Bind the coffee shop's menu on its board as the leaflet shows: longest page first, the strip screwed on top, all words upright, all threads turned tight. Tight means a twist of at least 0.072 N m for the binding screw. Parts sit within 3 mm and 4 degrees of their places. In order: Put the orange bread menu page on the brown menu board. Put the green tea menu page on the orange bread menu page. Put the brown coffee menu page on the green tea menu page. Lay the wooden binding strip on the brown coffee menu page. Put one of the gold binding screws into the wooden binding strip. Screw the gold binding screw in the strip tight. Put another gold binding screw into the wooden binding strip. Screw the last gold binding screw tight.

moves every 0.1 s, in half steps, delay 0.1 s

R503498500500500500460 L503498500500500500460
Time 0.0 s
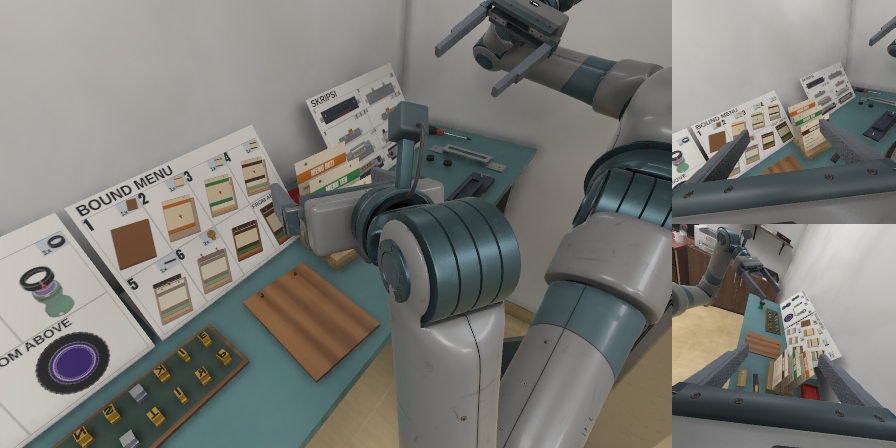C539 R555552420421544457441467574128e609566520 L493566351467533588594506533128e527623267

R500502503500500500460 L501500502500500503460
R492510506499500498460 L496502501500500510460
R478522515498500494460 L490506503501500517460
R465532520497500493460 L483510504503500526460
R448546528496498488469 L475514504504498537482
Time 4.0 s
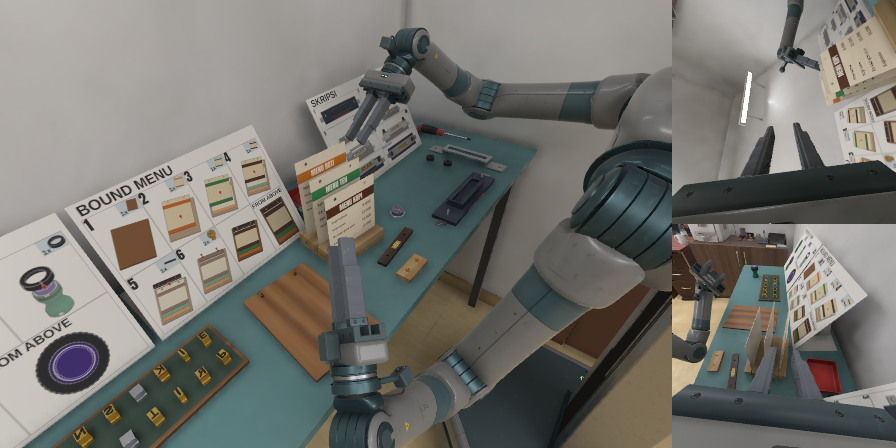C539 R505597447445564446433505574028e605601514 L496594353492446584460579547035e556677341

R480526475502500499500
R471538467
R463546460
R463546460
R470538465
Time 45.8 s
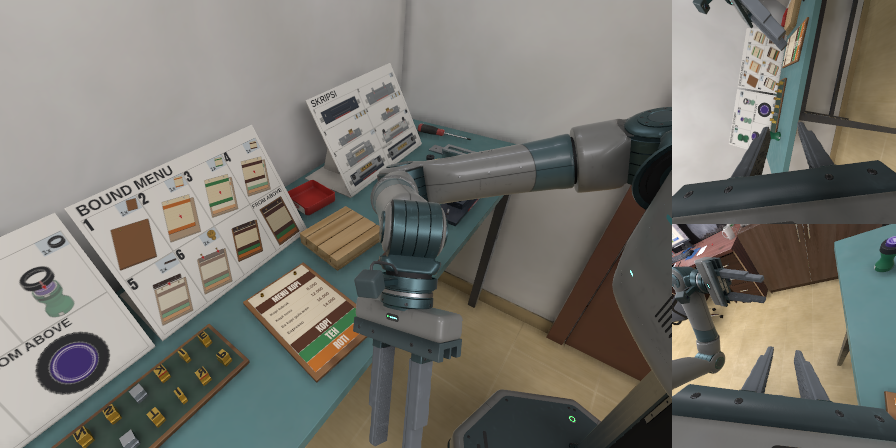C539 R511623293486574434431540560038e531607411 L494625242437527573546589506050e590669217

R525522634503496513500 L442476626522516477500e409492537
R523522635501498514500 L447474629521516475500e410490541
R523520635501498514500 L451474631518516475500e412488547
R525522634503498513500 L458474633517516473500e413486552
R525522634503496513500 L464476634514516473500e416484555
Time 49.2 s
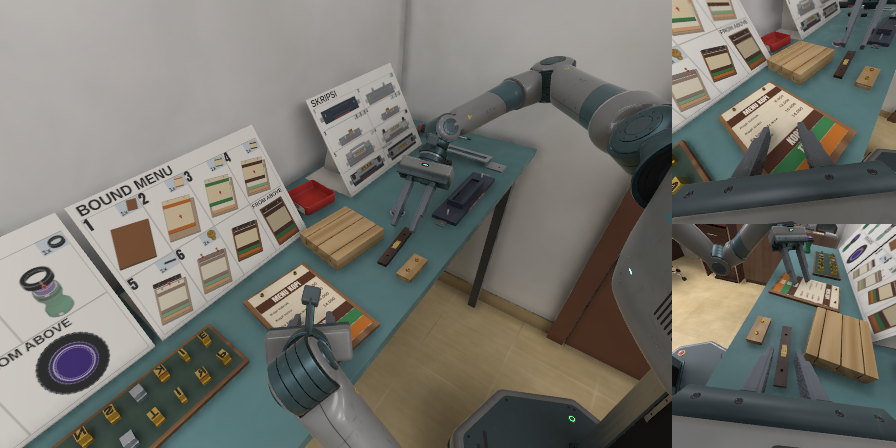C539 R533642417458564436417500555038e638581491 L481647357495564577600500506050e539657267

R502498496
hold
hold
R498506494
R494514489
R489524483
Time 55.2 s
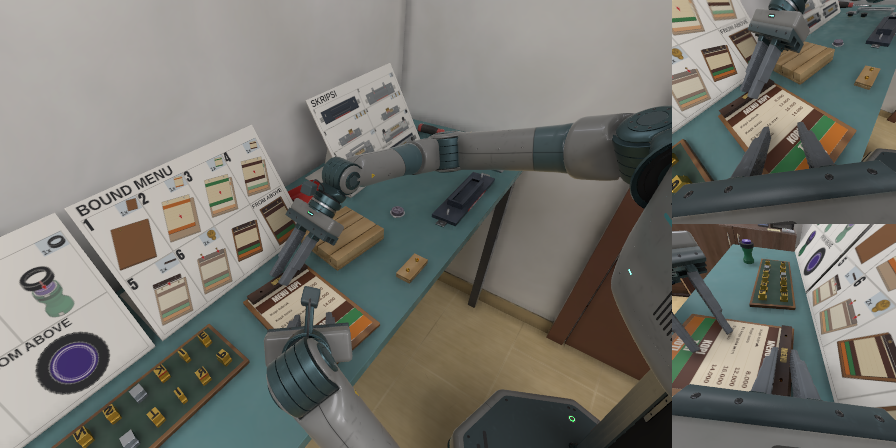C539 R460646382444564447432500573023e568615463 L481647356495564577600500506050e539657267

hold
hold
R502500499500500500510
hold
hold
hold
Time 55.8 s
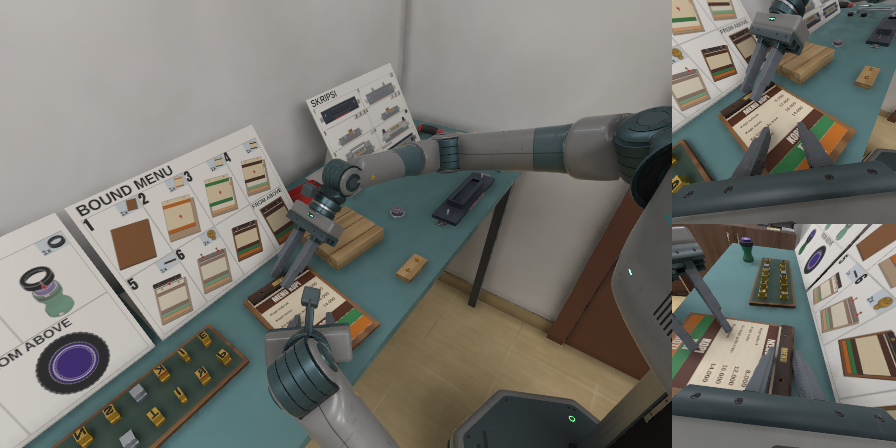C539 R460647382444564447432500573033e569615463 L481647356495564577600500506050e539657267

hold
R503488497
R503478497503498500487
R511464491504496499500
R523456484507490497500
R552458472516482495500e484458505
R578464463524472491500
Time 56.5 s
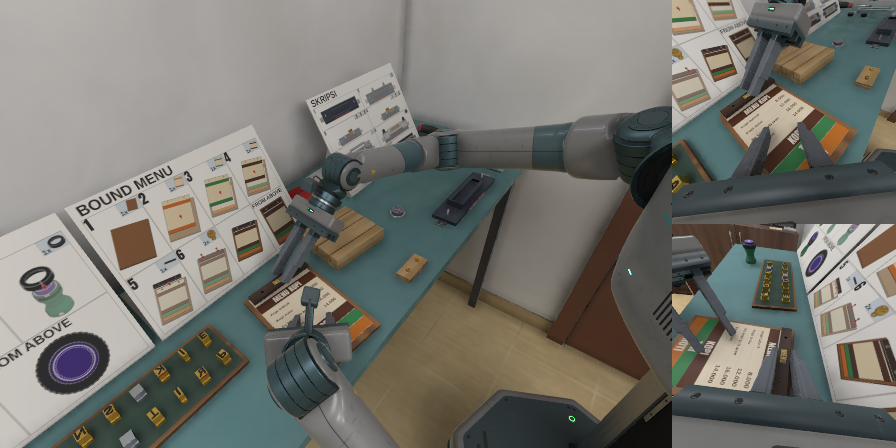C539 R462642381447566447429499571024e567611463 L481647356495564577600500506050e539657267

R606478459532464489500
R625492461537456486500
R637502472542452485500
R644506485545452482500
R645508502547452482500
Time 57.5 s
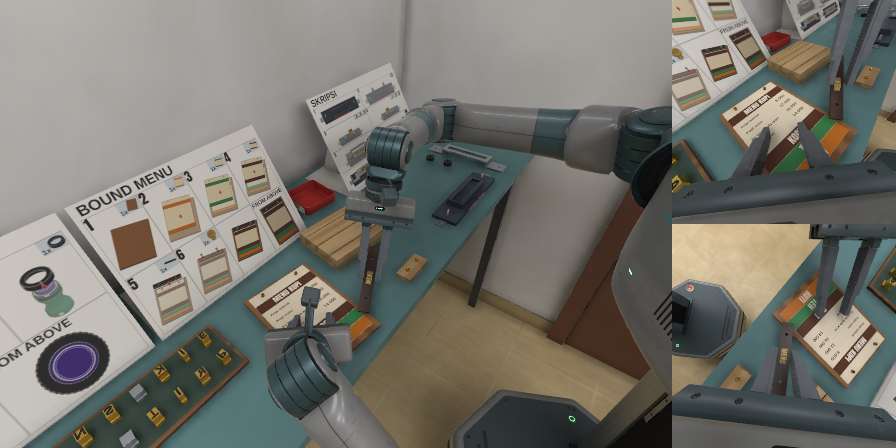C539 R512640378487596476402491515023e563593466 L481647356495564577600500506050e539657267

R595508555537468486500
R569514542528476487500
R542520527518486491500
R521520514
hold
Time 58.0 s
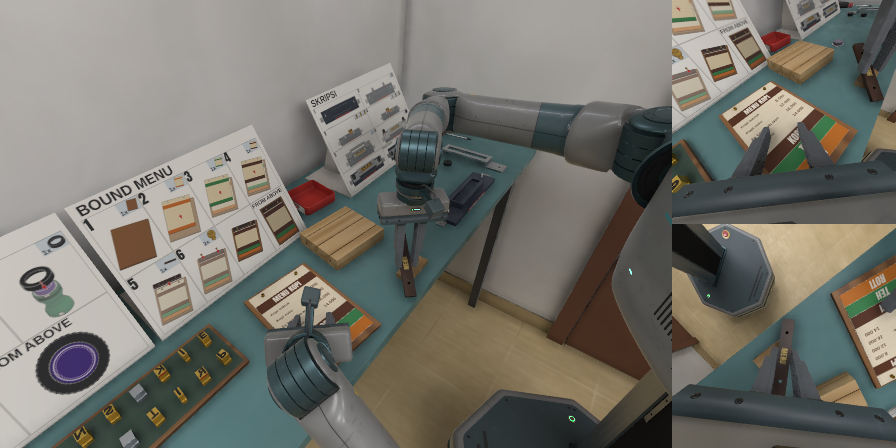C539 R531643388499600499400499492023e562588466 L481647356495564577600500506050e539657267

hold
hold
R503500497
hold
hold
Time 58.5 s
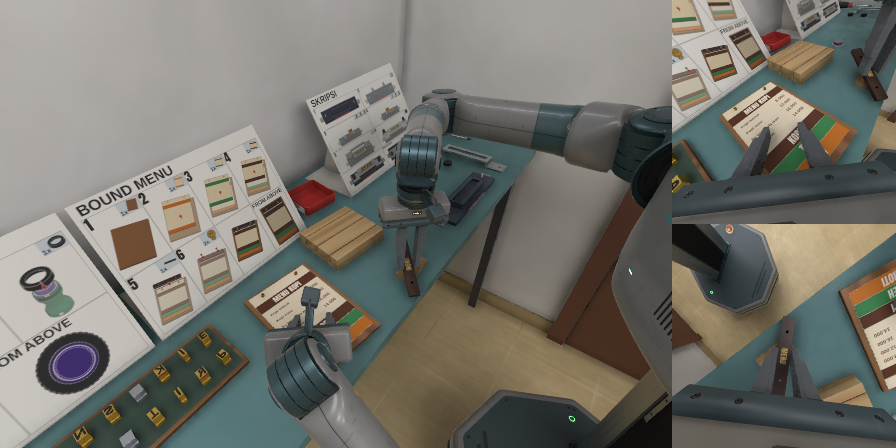C539 R532645389501600500400501491023e562589466 L481647356495564577600500506050e539657267

hold
hold
hold
hold
R503494500
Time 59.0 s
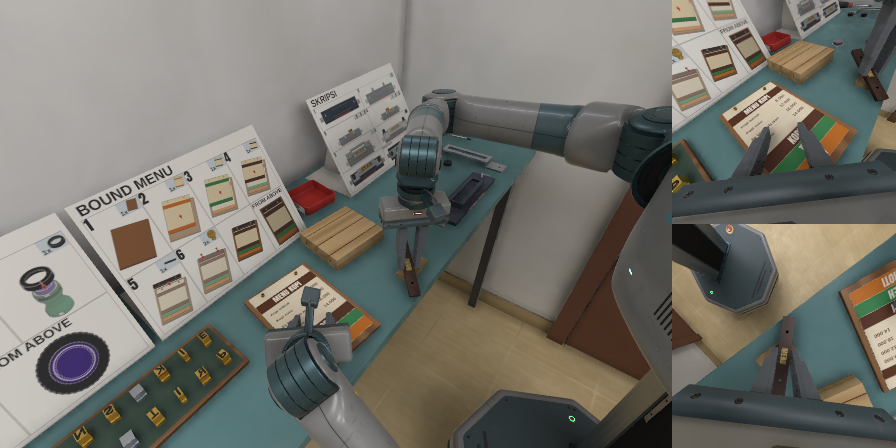C539 R532645388501600500400501491023e562589466 L481647356495564577600500506050e539657267

R502488499
R500476500
R496468498
R485462497498504501500
R468462492495510504500
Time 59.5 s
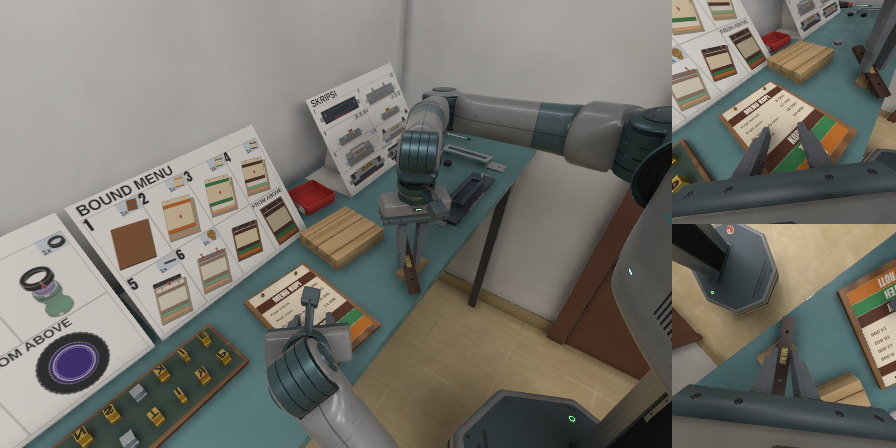C539 R531641389501600500400501491023e562587466 L481647356495564577600500506050e539657267

R444470491493520503500
R422478488491526505500
R399484486488532507500
R386488486486536508500
R379492489486540508500e474504474
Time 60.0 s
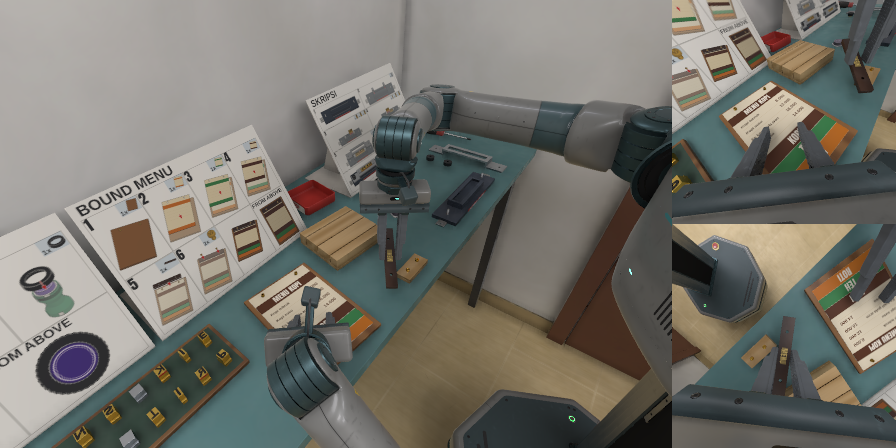C539 R519636387498600495400499505023e559585464 L481647356495564577600500507050e539657267

R376494489486542508500e472502471 Le501502507
R374496493486542508500
R374500493486542508500
R374504496486544508500
R377510496488544507500
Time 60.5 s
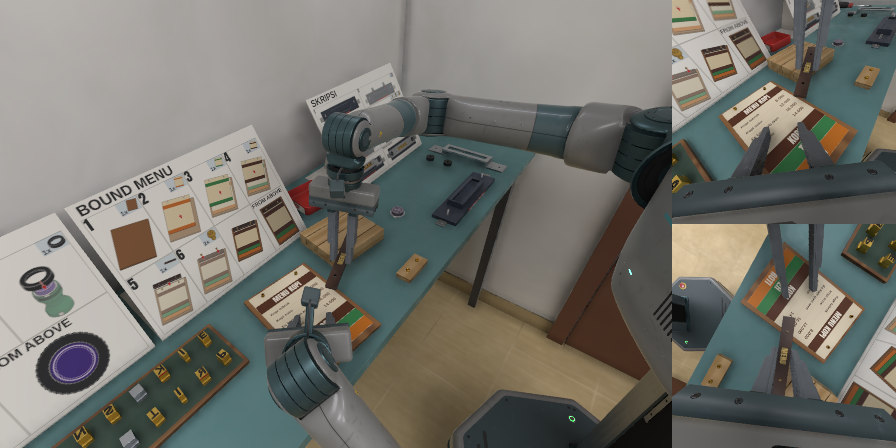C539 R489635385490598485408497538023e551587456 L481647356495564577600500507050e539658268

R378518498488544507500
R381526498489542506500
R392532499489540506500
R408532500492534506500
R432526501494526505500
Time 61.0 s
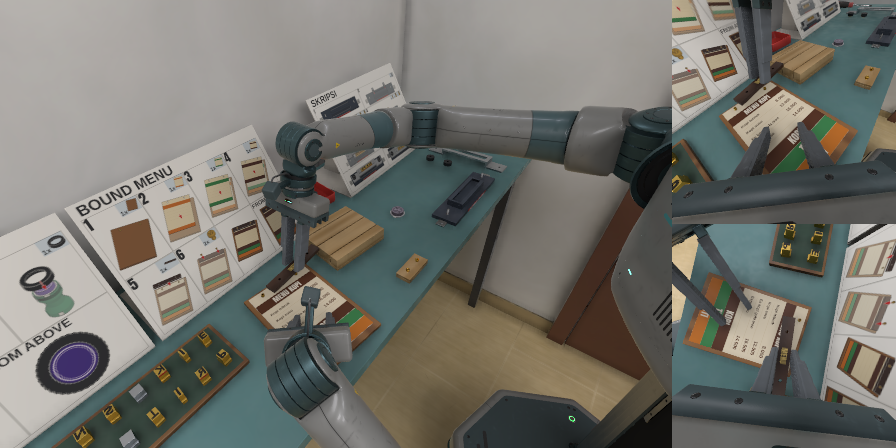C539 R464640385483597481424499565023e544590446 L481647356495564577600500507050e539657268

R453518499495520504500
R476510499
R490504500
hold
hold
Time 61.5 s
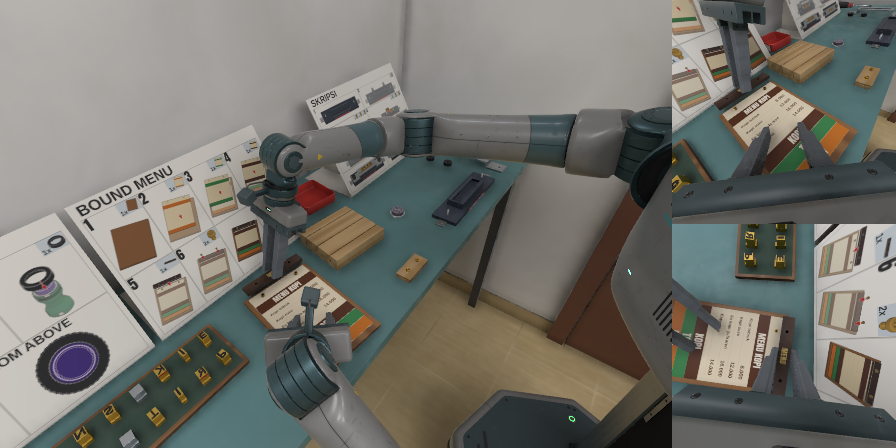C539 R456644386479596480431500573023e542592443 L481647356495564577600500506050e539658268

hold
R505500493
R511500488
R516502482
R518502481
R518502481
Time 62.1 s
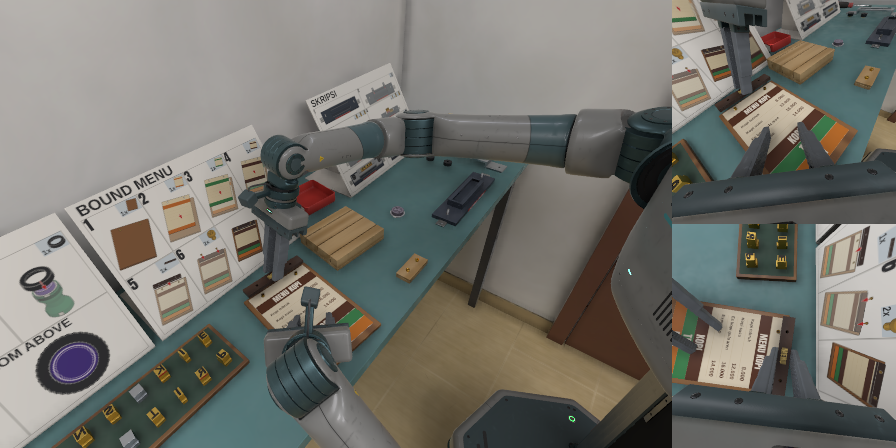C539 R457644384479596480431499573023e542592444 L481647356495564577600500506050e539658268

R516502485
R511500488
hold
R503500497
R502504499
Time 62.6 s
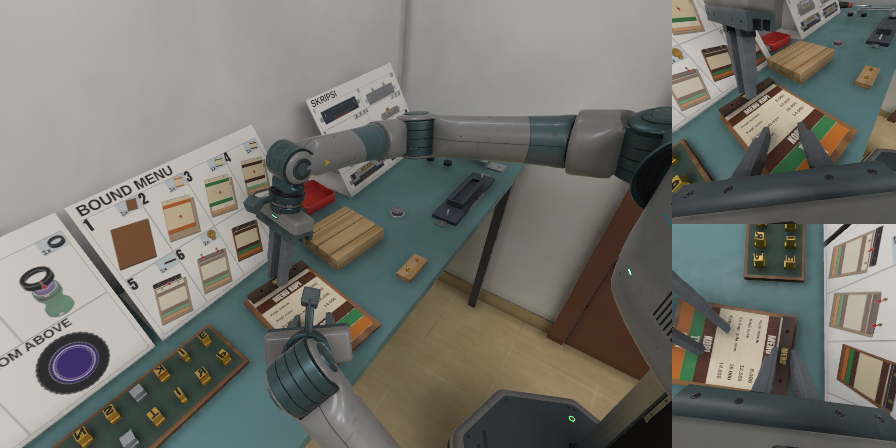C539 R460645381479596480431500573023e542593444 L481647356495564577600500506050e539658268

R502506499
R502508499
R503508500
R502508499
hold
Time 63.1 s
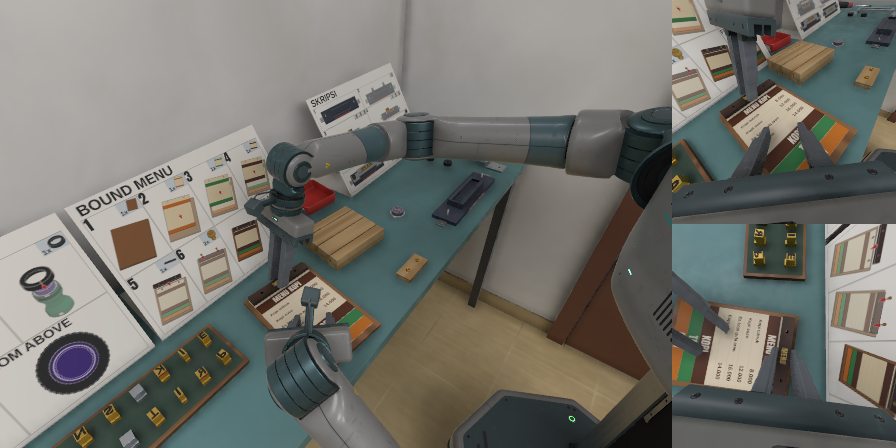C539 R460647381479596480431500573023e543594444 L481647356495564577600500506050e539658268

hold
R502500499502502499511
hold
R502500499500500500500
hold
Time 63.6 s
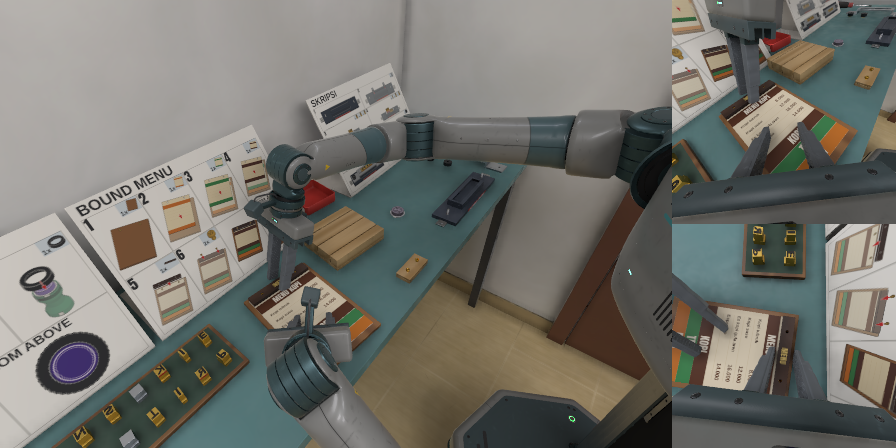C539 R459647381479596481432500573034e542594443 L481647356495564577600500506050e539658268

hold
R503496500500500500500
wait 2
R502498499
R502496499
R502488499
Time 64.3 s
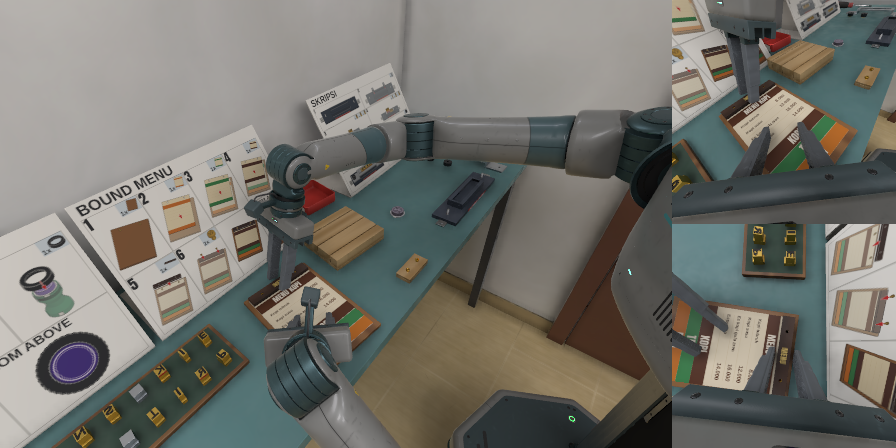C539 R460647381479596480431500573034e543594443 L481647356495564577600500506050e539658268

R504478499
R513466500502496499500
R527458502504492499500
R551460503507482499500
R579468506512474498500
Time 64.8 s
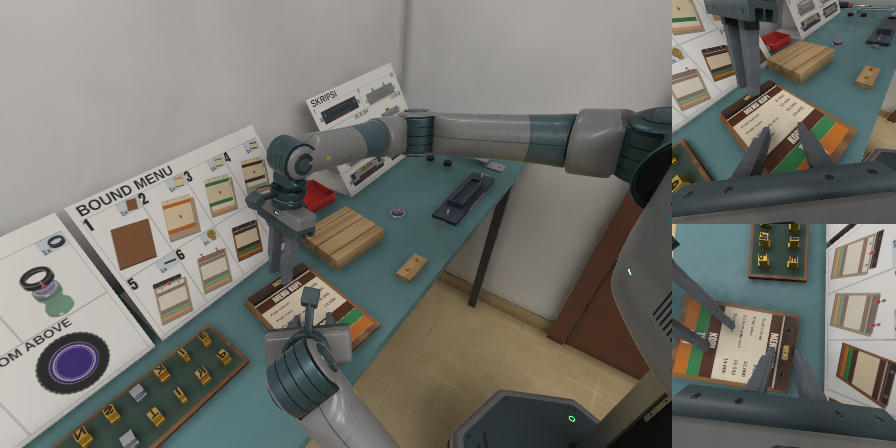C539 R462642382480596481429499571034e543591444 L481647356495564577600500506050e539658268

R606480507515464496500
R624490511516458495500
R635496512518454493500
R638500512518452493500
R639500514517452492500
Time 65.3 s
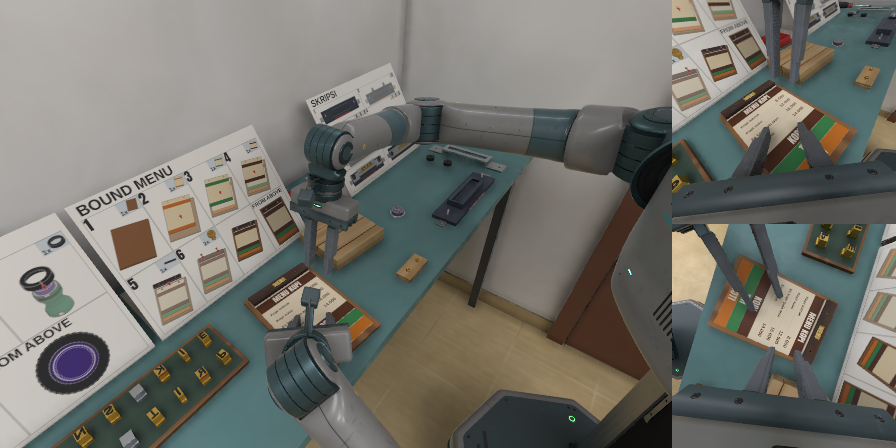C539 R488639384487598488411493545034e551588456 L481647356495564577600500506050e539658268

R641502513515450490500
R641500513514450489500
R638500512514450489486e531486532
R632502512514454489500
R623508509511458488500
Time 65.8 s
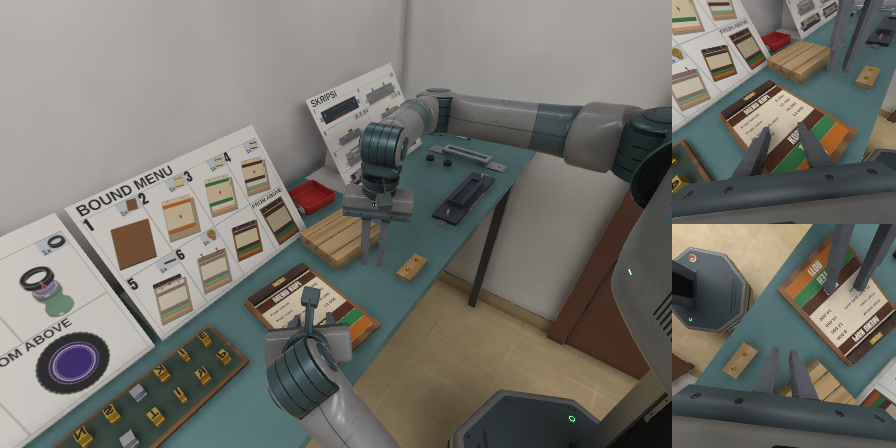C539 R514639386494600495401495513020e557587462 L481647356495564577600500506050e539657268

R600516507510466490500
R575520507507474492500
R545522502505484493500
R524520501502492496500
R512514498
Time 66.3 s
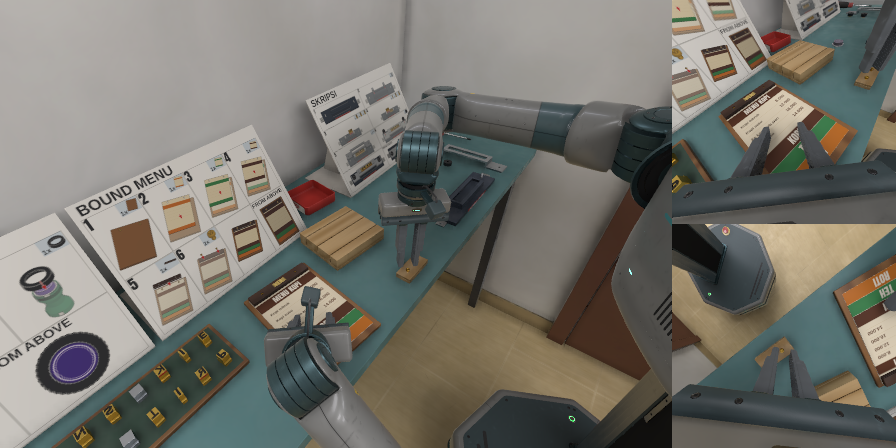C539 R531643388500600500400500492020e562587466 L481647356495564577600500506050e539657268

R504506499
hold
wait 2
R502502499
R502508499
R502514499
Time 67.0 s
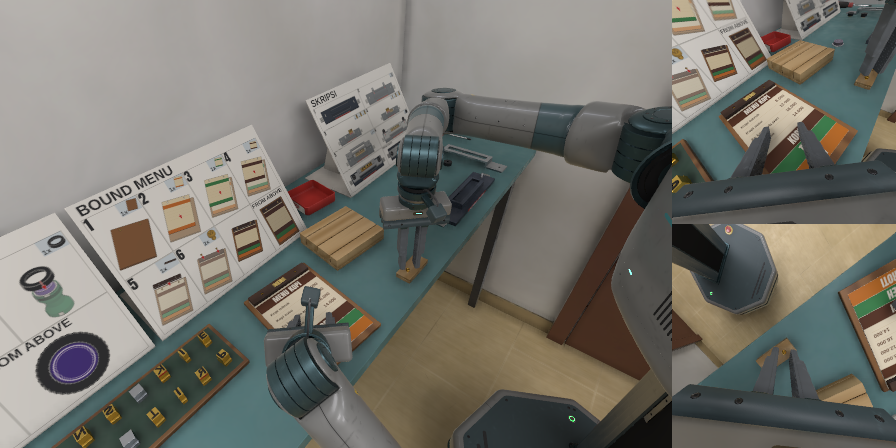C539 R532644388500600500400500492020e562588466 L481647356495564577600500506050e539657268

R502518499
R500518500
R502516499
hold
hold
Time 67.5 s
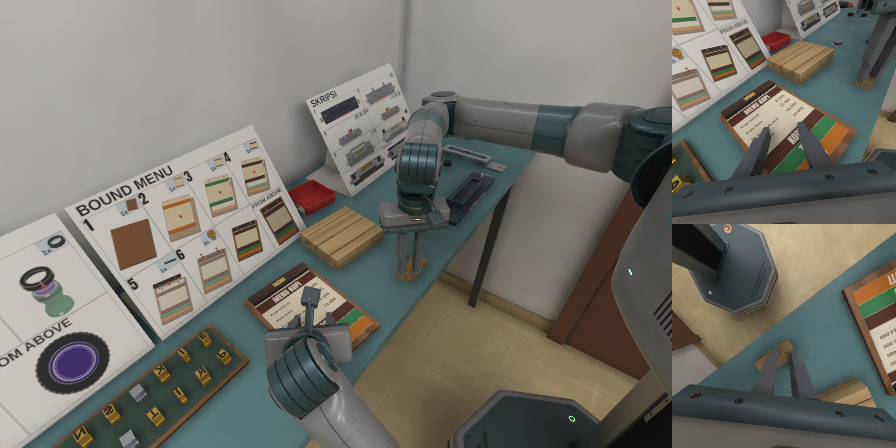C539 R532649388501600500400501492020e563591466 L481647356495564577600500506050e539657268

hold
R502498499
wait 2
R502498499500500500497
R502498499500500500496
hold
R502498499501500502497
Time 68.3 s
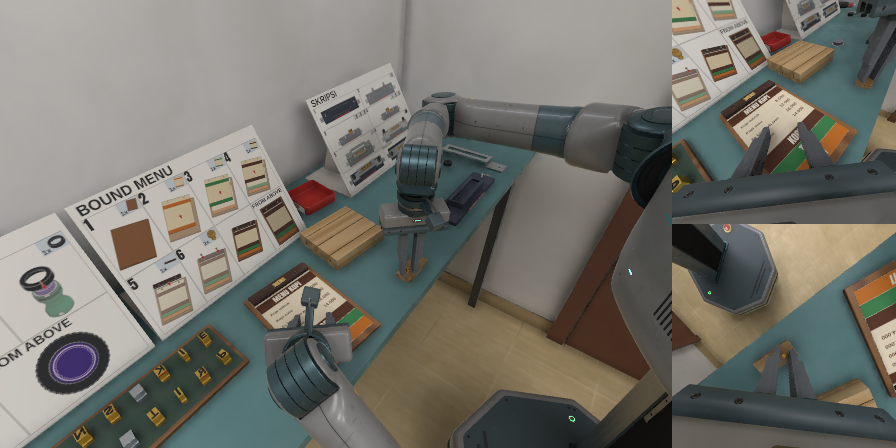C539 R532649388501600500400501492016e563591466 L481647356495564577600500506050e539657268

hold
R502498499500500500497
hold
R502498499500500500497
hold
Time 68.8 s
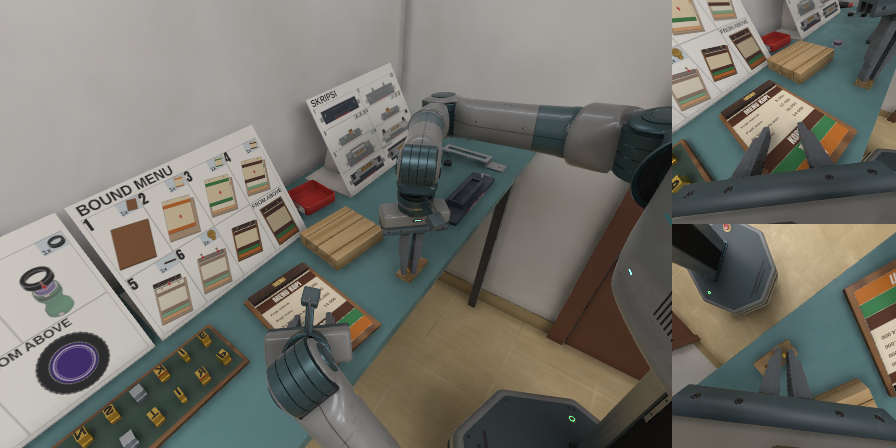C539 R532649388500600500400500492008e563591466 L481647356495564577600500506050e539657268

hold
hold
hold
R502492499
R500484497
R495470497500496500500
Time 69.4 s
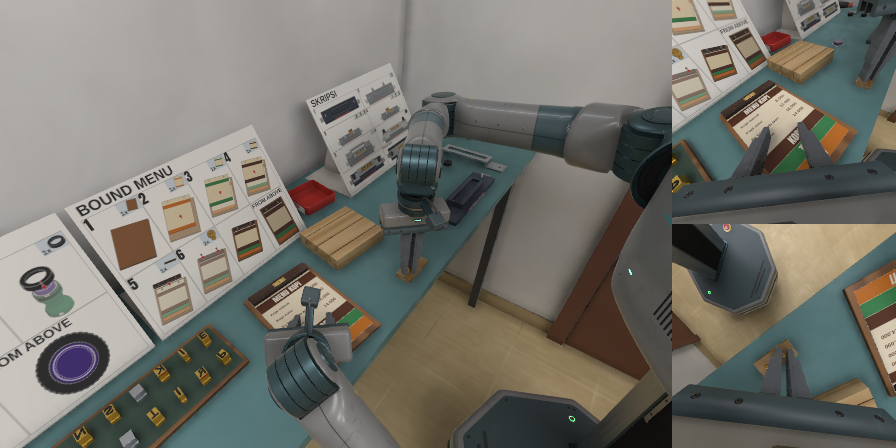C539 R532648388500600500400500492008e563591466 L481647356495564577600500506050e539657268

R485458494498490501500
R461452490498478504500
R438456486498464507500
R407470480498448507500
R386484476496436508500
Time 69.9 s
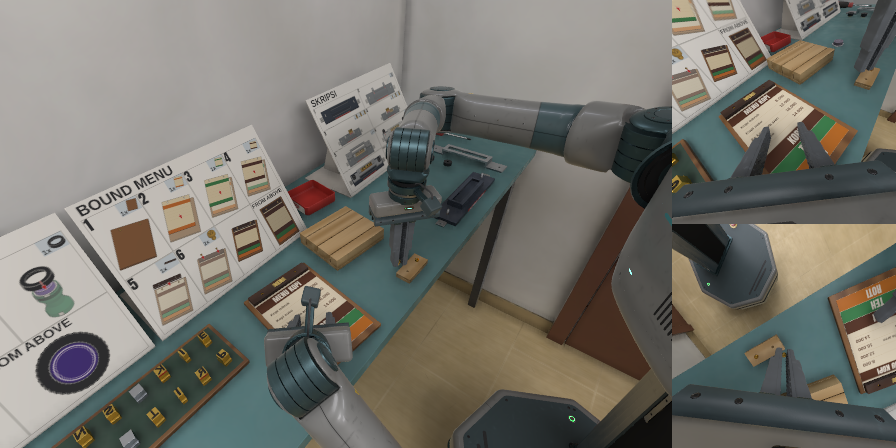C539 R524640387498600499403498477008e560587465 L481647356495564577600500507050e539657268

R372494474495428507500
R366498474495426507500
R365500472497424505500e445490441
R366500474498424504500e441490429
R366498474501424504500
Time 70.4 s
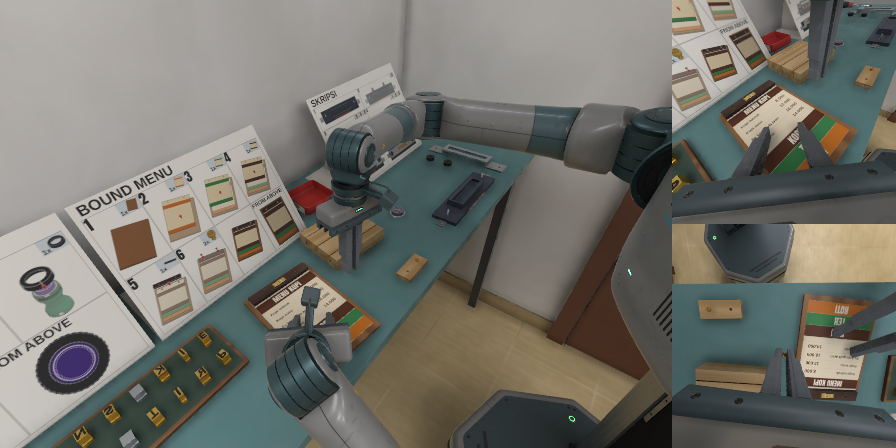C539 R497639382497600494428494431008e550586455 L481647356495564577600500507050e539658268

R366498474503424503500
R368500475505424503500
R368500475507424502500
R372500477508428504500
R380504478509432505500
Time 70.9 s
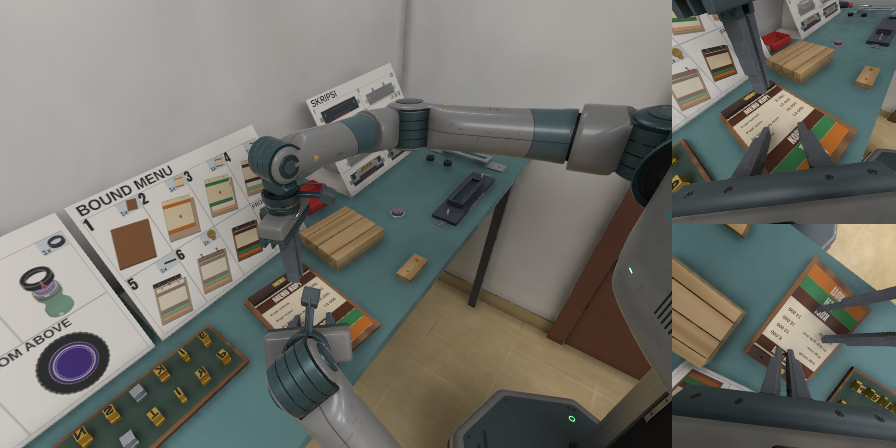C539 R465640376501600495481495402008e533581429 L481647356495564577600500507050e540657268

R402508483509444505500
R424514489509456505500
R454516493507474505500
R478514498504486505500
R493510501
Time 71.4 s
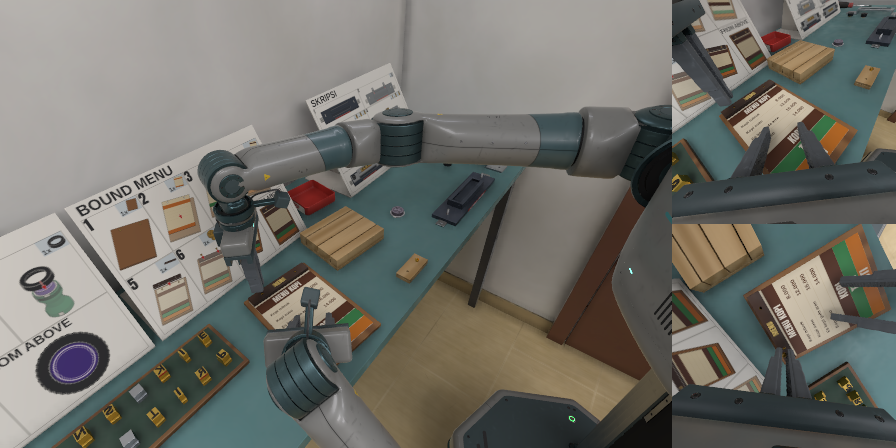C539 R450642374501600500510500401008e527579412 L480647356495564577600500507050e540657268

hold
hold
R502498499
hold
hold
R507500499
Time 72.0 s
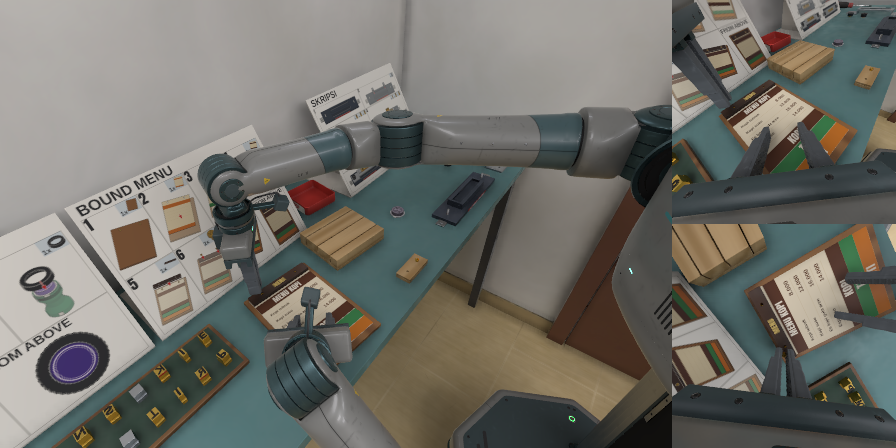C539 R449643374499600500512500401008e526579411 L481647356495564577600500506050e540657268

R513504500
R517506502
R517506502 L503500500
R511504501499500498500
hold
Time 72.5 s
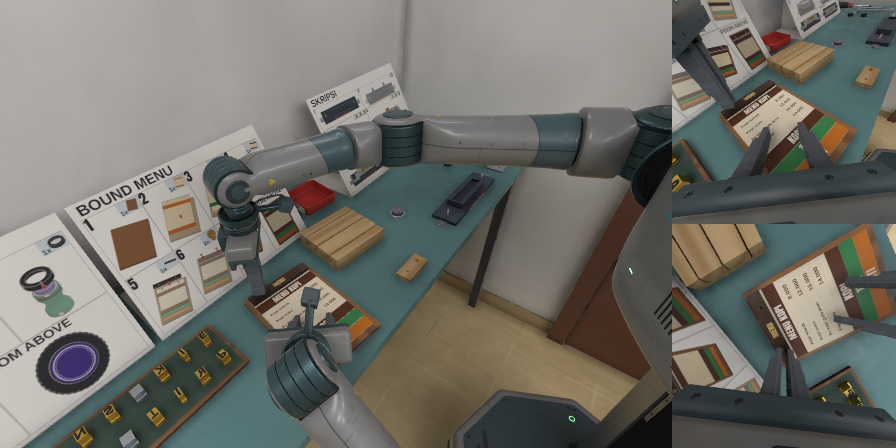C539 R451644374499600500512501401008e527580414 L481647356495564577600500506050e540657268

R504502499
R504504499
R503506500
R503508500
R503508500
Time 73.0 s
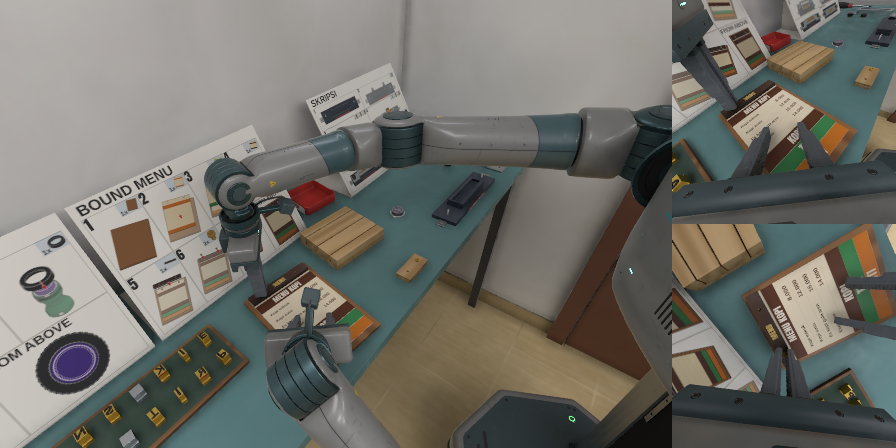C539 R452646374500600500512500401008e527581414 L481647356495564577600500506050e540657268

R503506500
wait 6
R501500502
hold
hold
R501500502500546500500
R501500502500594500500
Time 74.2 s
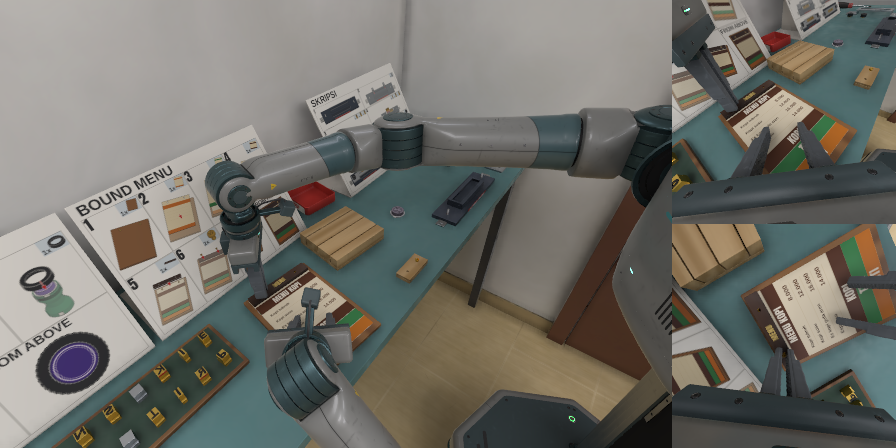C539 R452647374500600500511500401008e527582414 L481647356495564577600500506050e540657268

R501500502500628500500
R501500502501638502500
R501500502501642502500
R501500502500642500500
R503500500500642500500
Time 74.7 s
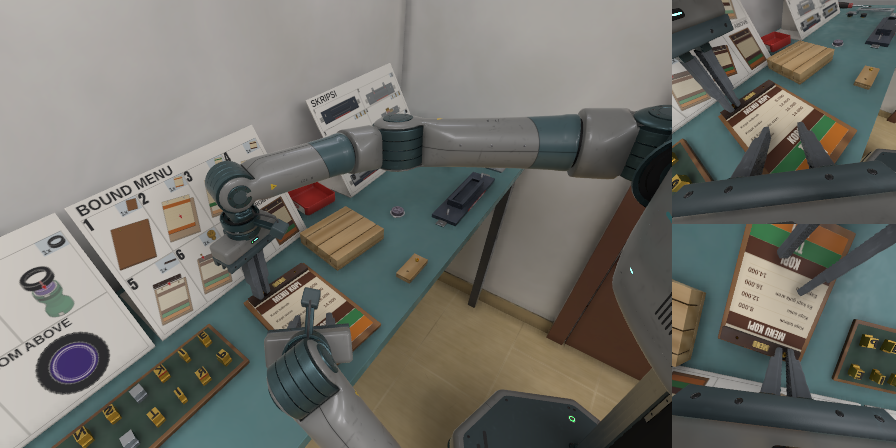C539 R452647374500600500435500424008e527582414 L481647356495564577600500506050e540657268

R503500500500642500500
R503500500501642502500
R503500500501642502500
R503500500498642501500e498518494
R501498502498640501500
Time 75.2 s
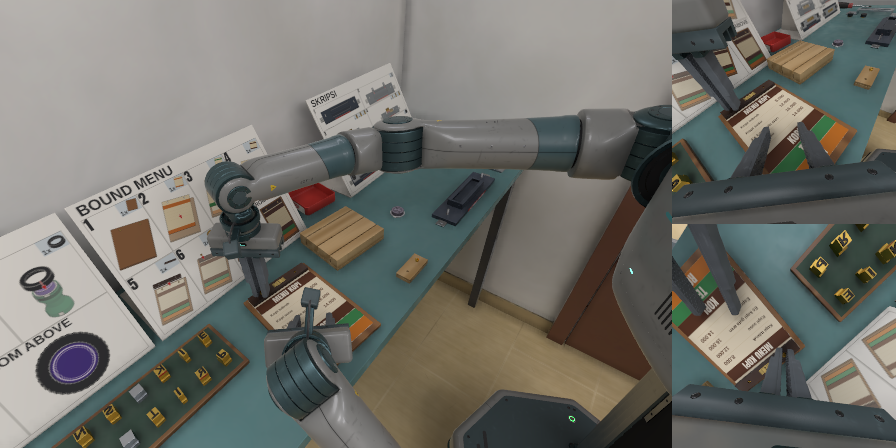C539 R452647374500600501404500530008e527584414 L481647356495564577600500506050e540657268

R501498502498640501500
R501498502500642500500
R501498502500642500500
R503498500501642502500
R503498500501640502500
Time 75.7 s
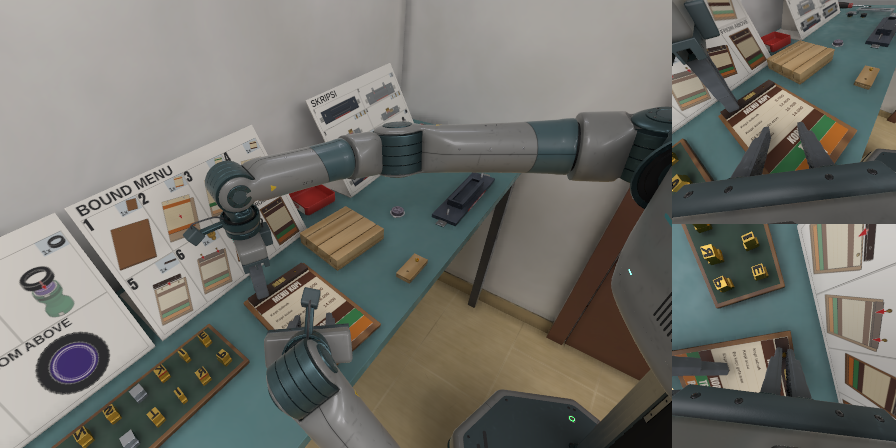C539 R452647374500600500478500598008e527586413 L481647356495564577600500506050e539658268

R503498500500640500500
R503498500500640500500
R503498500500642500500
R503498500500642500500
R503498500500642500500
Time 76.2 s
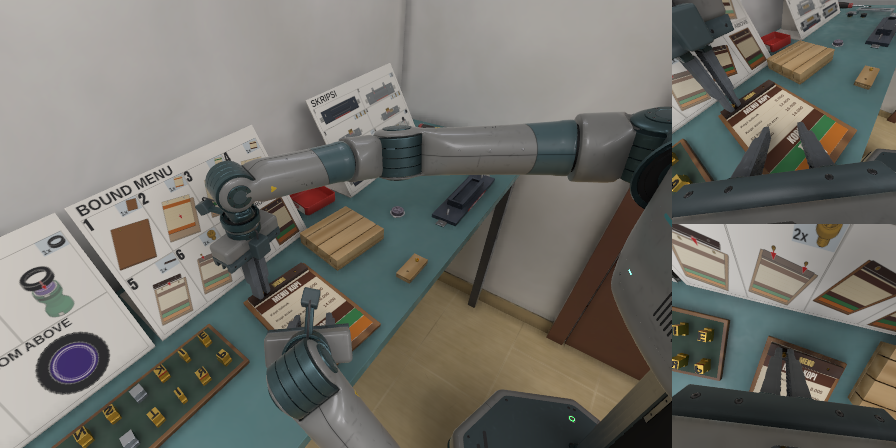C539 R452647374500600500573500568008e527588413 L481647356495564577600500506050e539658268

R503498500500640500500e499518486
R503498500500640500500
R503498500500640500500
R502498499500634500500
R502498499500596500500
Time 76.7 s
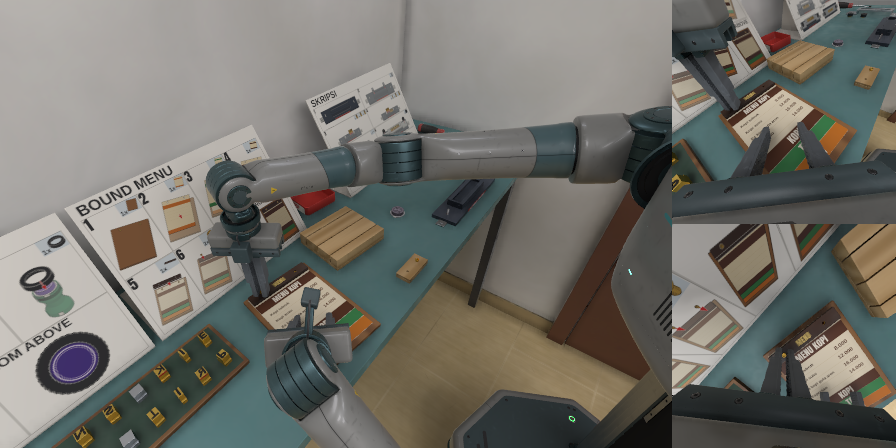C539 R452647374500600500598500481008e528591412 L481647356495564577600500506050e539657268

R502498499500552500509
hold
hold
hold
R504498499500492500500
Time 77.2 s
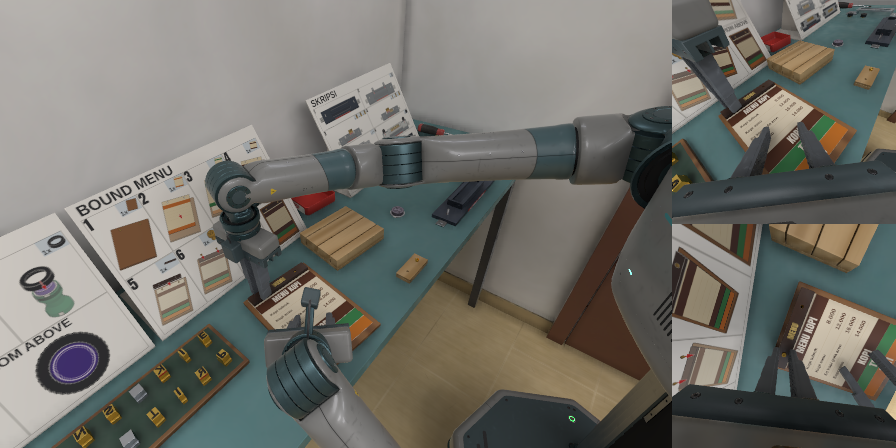C539 R452647374500600500582500442017e528592411 L481647356495564577600500506050e539657268

R504498499500452500500
R503498500500408500500
R503498500500376500500
R503498500500364500500
R503498500500360500500
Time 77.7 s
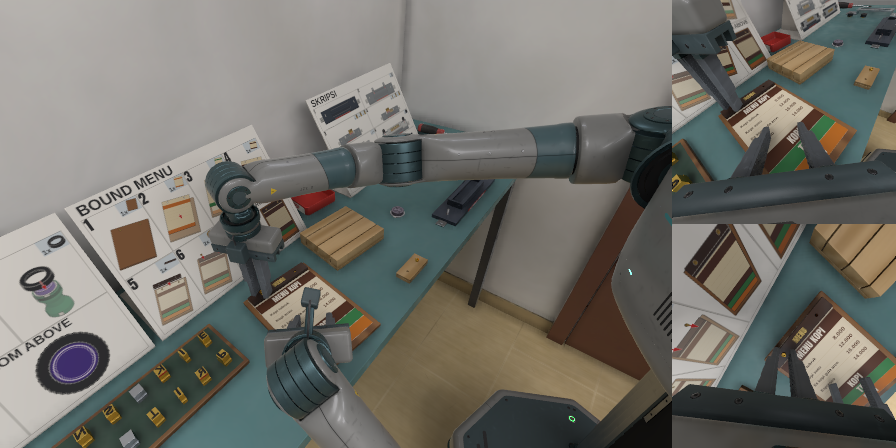C539 R452647374500600500600500491017e527590412 L481647356495564577600500506050e539657268

R503498500500360500500
R503498500500360500500
R503498500500360500500
R501496502498358501500
R501496502498358501500
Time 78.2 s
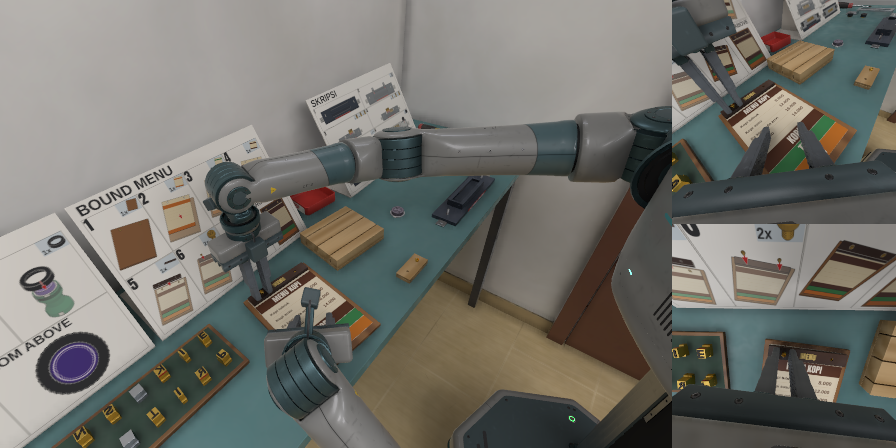C539 R452647374500600500558499581017e527587413 L481647356495564577600500506050e539657268

R503498500500358500500
R503498500500360500500
R502498499500360500500
R502498499500360500500
R503498500500358500500
